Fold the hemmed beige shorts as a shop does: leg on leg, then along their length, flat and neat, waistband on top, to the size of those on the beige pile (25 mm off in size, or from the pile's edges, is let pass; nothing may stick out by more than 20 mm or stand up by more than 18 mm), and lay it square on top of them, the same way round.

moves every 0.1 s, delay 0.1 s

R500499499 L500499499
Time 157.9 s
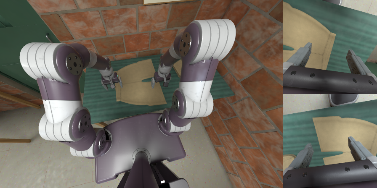C563 R533649343500600499403500475094e537536300 L452650338500600499403500475094e450542290

B503499500
B511496500
B521491500
B531487500
B540483500
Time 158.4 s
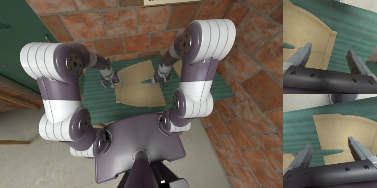C563 R534648344500600499403500475094e537536301 L452649339500600499403500475094e450542290

B548480500
B554478500
B559477500
B561476500
B561475500
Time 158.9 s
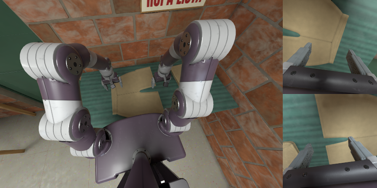C563 R533649343500600499403500475094e537536297 L452649338500600499403500475094e449542287

B560475500
B556477500
B551479500
B544482500
B535485500
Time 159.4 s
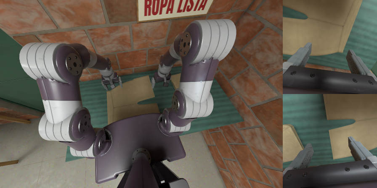C563 R533649342500600499403500475094e537536297 L452650337500600499403500475094e449542286

B526489500
B516494500
hold
hold
hold
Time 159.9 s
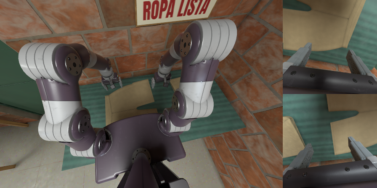C563 R533649342500600499403500475094e537535299 L452650337500600499403500475094e450542288

hold
hold
hold
hold
hold
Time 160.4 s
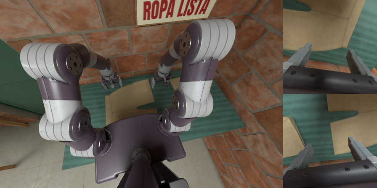C563 R533649343500600499403500475094e537536300 L452650338500600499403500475094e450542290

R497503505500497500500 L495503500500504500500
R494509514500493500495 L490508504500507500495
R492512520500491500500 L488512507500509500500
R491513522501490500497 L487513507500510500497
R490513522501488500500 L485514507501512500500
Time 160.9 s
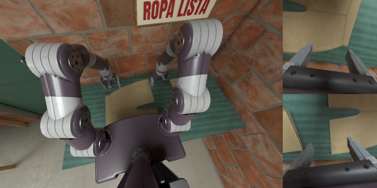C563 R531653349500600498406500466086e536539307 L448654340500600498401500486086e448544293

R490514522501487500497 L484514506501513500497
R490515524501487500500 L484515506500513501500
R490516526501486500496 L484517508501514501496
R489518527501485500500 L484518508501515500500
R489518526501485501495 L483518508500516500495
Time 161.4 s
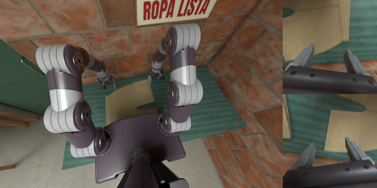C563 R525662363501600498418500443079e532547320 L439663345500600499401500511079e444551300

R489519525501484501500 L483518507500516501500
R490519525501484500496 L484519506501516501496
R490519525502484500500 L485519506501517500500
R490519524502483500496 L485519506501517500496
R491520522501482500500 L486520505501517500500
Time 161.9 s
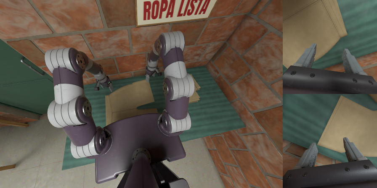C563 R520673376500600499438499422066e528560332 L430673349501600499409501542066e438559307

R491520521501482500495 L486520505501518501495
R492520519501483501500 L487520505501518501500
R493519518501483501500 L489520503500518500500
R494519516501484500500 L490519502500516500500
R494519514502485500496 L491519502501515501496
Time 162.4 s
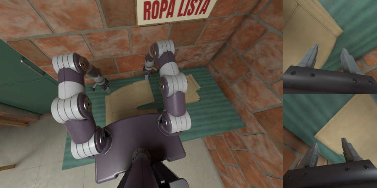C563 R515685387500600499467499406061e526573341 L424685351501600499428501569061e433569313

R494519513502486500500 L491518501501514501500
R495518513501487500500 L492518500501514500500
R496517512501488500500 L493518501501514500500
R496517510501489500496 L493517501500513501496
R496516509501489500500 L494516500500512501500
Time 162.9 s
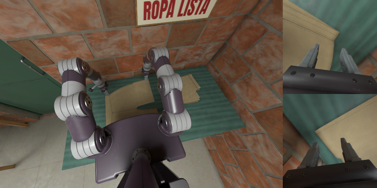C563 R512695394500600500491500400053e524586346 L419695352501600500449500586053e429578316

R497515508500489500500 L495515500500512500500
R498514506500490500500 L496514500500511500500
R498513505501491501500 L496513500501510500500
R498512504501492501500 L497512499501510500500
R499511503501492500497 L497511499501509500497
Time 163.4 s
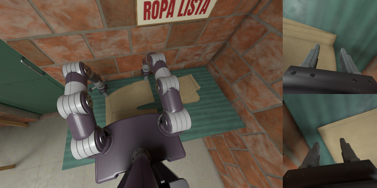C563 R511704398500600500510500400053e523597348 L417704353501600500469501595053e427585319

R499510502501493500500 L498509499500508501500
R499508502501494500500 L499508499500507501500
R500504500500496500500 L499504500
L500501499500501500500
R500499499
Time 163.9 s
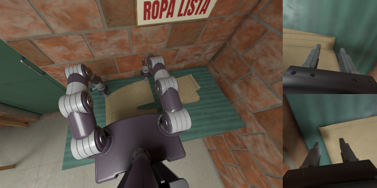C563 R510708399500600500520500402050e522603349 L416708353500600500480500598050e426590319

hold
hold
L500499499
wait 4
R501498498 L500498498
hold
hold
hold
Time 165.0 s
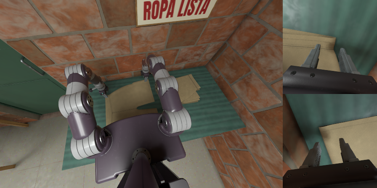C563 R510708399500600500520500402050e522603349 L416708353500600500480500598050e426589319

hold
R500502499 L501502499
R500505499 L501505498
R501507499 L501508497
R501508499 L501509498
R500509499 L501509498
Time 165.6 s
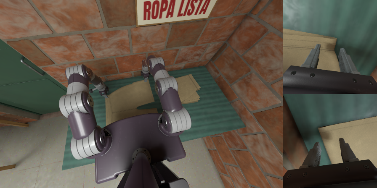C563 R510710399500600500520500402050e522605349 L416710352500600499480501598050e426591320

R500510499 L501510497
R501509499 L501510497501500500500
R501509499 L501509497
R500508499 L501508498
R500506499 L501506498
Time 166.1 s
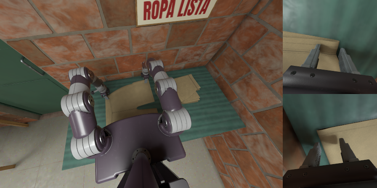C563 R511716399500600500520500402050e522611349 L416716351500600500480500598050e426596321

R500503499
hold
hold
hold
R501500499 L500502499
R501502499 L500503499
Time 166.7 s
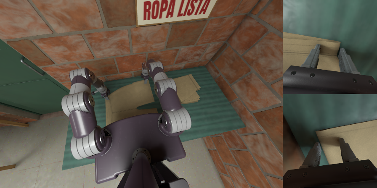C563 R510718399500600500520500402050e522613349 L416718351500600500480500598050e426597321

R500503499 L501504499
R500502499 L501505499
R500501499
hold
hold
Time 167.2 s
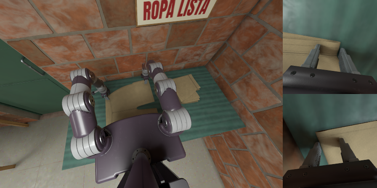C563 R510719400500600500520500402050e522614349 L416718352500600500480500598050e426598322

L500503499
R500501499500500500493 L500502499501500500492
L501501498
R500500497501500500492 L501501497501500500496
R501500497 L501502497501500500500
R501501496500500500496 L501502496501500500494
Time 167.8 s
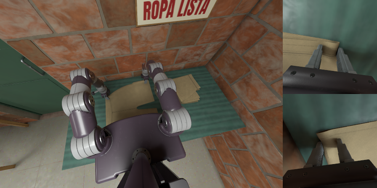C563 R510719399500600500520500402038e522614349 L416718351500600499480501598039e426598321

R501501496 L501502495
R501500496500500500495 L501502496501500500496
R501500495 L501502495
R501501496500500500495 L501502496500500500494
R501500496 L501502495
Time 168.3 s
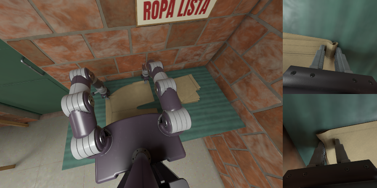C563 R511719398500600500520500402029e522612349 L417718350500600501480500598029e426597321

R501500496500500500495 L501502496500500500496
R501501496 L501502495
R501501496500500500494 L501502495500500500494
R501500495 L501502494
R501500496500500499493 L501502495500500500495
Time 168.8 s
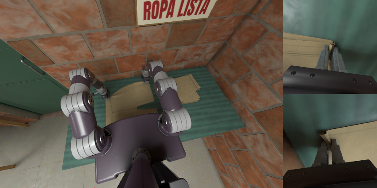C563 R511719396500600500520500402014e522611349 L417718348500600500480500598013e426596321

R501501496500500499493 L501502494
R501501495500500500494 L501502495
R501500495500500500494 L501502495
R501501496500500500495
hold
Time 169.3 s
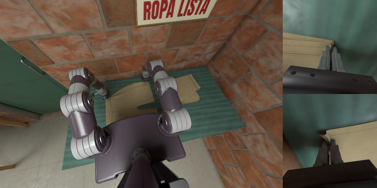C563 R511719395500600500520500402010e522609349 L417718346500600500480500598008e426596320

L500502497
hold
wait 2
R501494495 L501498497
R502486493501500500500 L501495496501500500500
R501480494 L501492497
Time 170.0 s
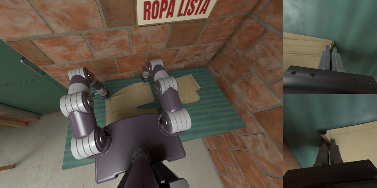C563 R512718393500600501520501402010e522608348 L418717345500600500480500598008e426595320

R501478493501500500500 L501491497501500501500
R501476493 L500490498501500501500
R502475492501500500500 L500489497502500500500
R502473490501500500500 L500488498502500500500
R503472488501500500500 L501488496501500500500
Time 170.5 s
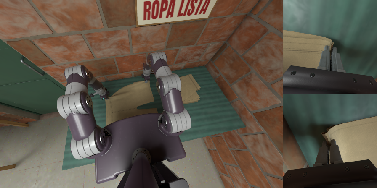C563 R512705390500600503520503402010e522593346 L418712344500600503480497598008e426590318

R503471486501500501500 L501488496502500500500
R503471485501500501500 L501487495502500501500
R504472483501500500500 L501487494502500501500
R504472481502500500500 L501487495
R504473479 L501487494501500500500
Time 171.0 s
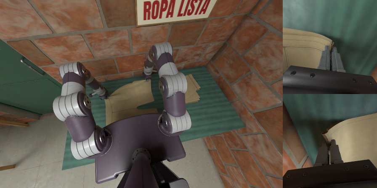C563 R514690382499600507520507402010e524576340 L418706343499600507480493598008e426583316

R504474478501500500500 L501487494502500500500
R504477478501500500500 L501488494502500500500
R505478477502500500500 L501489493502500501500
R505481476 L501490492
R505483477501500500500 L501489493502500500500
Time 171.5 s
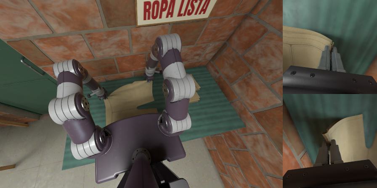C563 R516678371498599511520511403010e526561331 L419700340498599510480490597008e427577313

R504485478501500501500 L501490493502500500500
R504487479 L501491493
R504489480501499500500 L501493493501500500500
R504491482 L501494494501500500500
R503492485501500500500 L501494494
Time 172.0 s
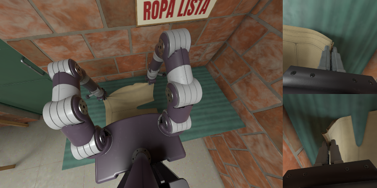C563 R519671360497599513520513403010e528552321 L420695337498599513480487597008e428572308

R502494488 L501495495501500500500
R501497492
hold
hold
hold
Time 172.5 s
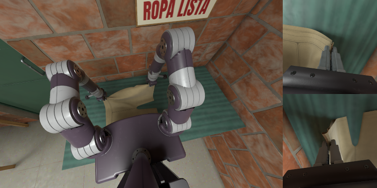C563 R519669356497599513520514403010e528549318 L420694336498599514480486597008e429571306

hold
hold
hold
hold
hold
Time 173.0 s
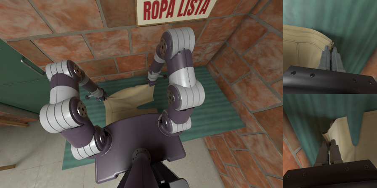C563 R519669356497599513520514403010e529549318 L420694336498599514480486597008e429571306

hold
hold
hold
hold
hold
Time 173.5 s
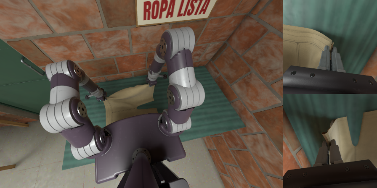C563 R519669356497599513520514403010e529549318 L420694336498599514480486597008e429571306

hold
hold
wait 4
B494500500
B483501500
L501498496 B469502500
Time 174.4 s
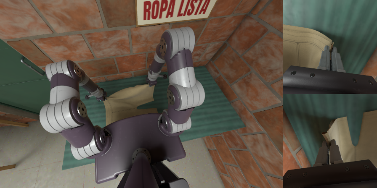C563 R519669356497599513520513403010e529549317 L420694335498599514480486597008e429571305

B457502500
B447502500
R501498497501500500500 B441503500
B438503500
B441503500
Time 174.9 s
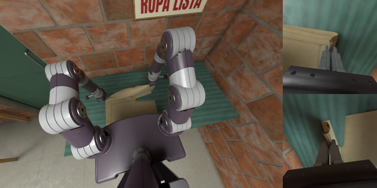C563 R519669355497599514520514403010e529549317 L420694335498599514480486597008e429571305

B446502500
B454502500
B465502500
B479501500
hold
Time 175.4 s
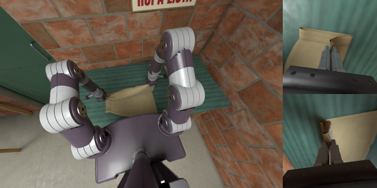C563 R519669357497599514520515403010e528549320 L420694336497599514480486597008e428571308

hold
hold
hold
hold
hold
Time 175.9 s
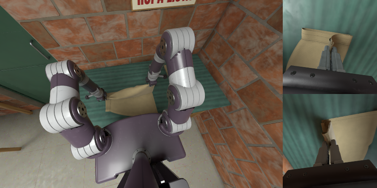C563 R519669356497599514520514403010e529549317 L420694335498599514480486597008e429571305

hold
hold
hold
hold
hold
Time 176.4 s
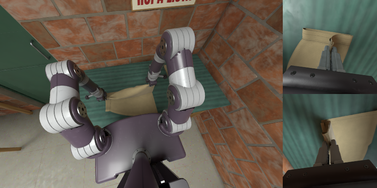C563 R519669356497599514520514403010e529549318 L420694335498599514480486597008e429571306

hold
hold
hold
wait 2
R500499500 L500499500 B498500500
R499499502 L499499502 B496500500
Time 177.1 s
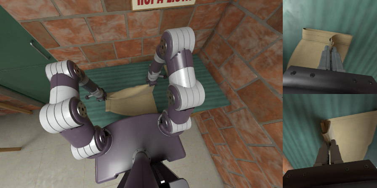C563 R519669356497599514520514403010e529549318 L420694335498599514480486597008e429571306

R499499504 L499499504 B495500500
R499499506 L499499506 B493500500
R499499509 L498499509 B491500500
R498498510 L498499510 B489500500
R497498510 L497499510 B488500500
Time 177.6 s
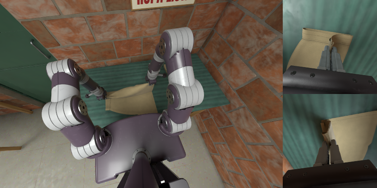C563 R519669359497599514520514403010e528550319 L419694338498599514480486597008e428571308

R497499511 L497498511 B486500500
R497499512 L497498513 B485500500
R497499514 L497499514 B485500500
R497499515 L496499515 B485500500
R497499515 L496499515 B484500501
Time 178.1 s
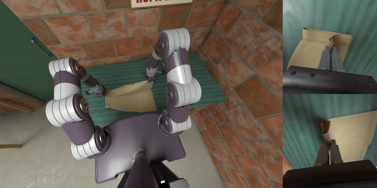C563 R517669366497599514520514403010e527552322 L417694346498599514480486597008e428573311

R496498514 L497499515 B484500501
R496498513 L497499514 B484500500
R497498514 L497499513 B484500500
R498499513 L497498513 B485500500
R498499512 L497499512 B487500500
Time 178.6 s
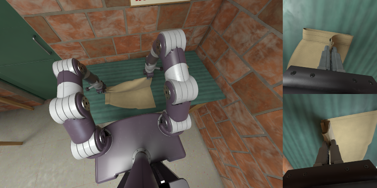C563 R514669375497599514520514403010e526555326 L415694354498599514480486597008e427576314

R497499512 L497499511 B488500500
R497499510 L497499510 B489500500
R498499508 L498499509 B490500500
R499498506 L499499506 B492500500
R499499504 L499499504 B494500500
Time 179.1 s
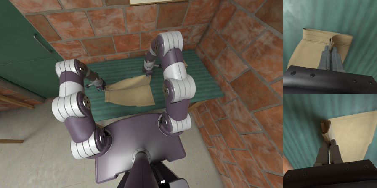C563 R513669381497599514520514403010e526558329 L414694360498599514480486597008e427579315

R499499503 L499498503 B496500500
L499499502
hold
hold
R501499499
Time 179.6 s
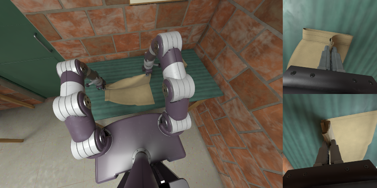C563 R512669382497599514520514403010e525559330 L413694362498599514480486597008e427580316

hold
hold
hold
hold
R501500496501500500500 L500500498501500501500
R502501492502500501500 L501501497502500502500
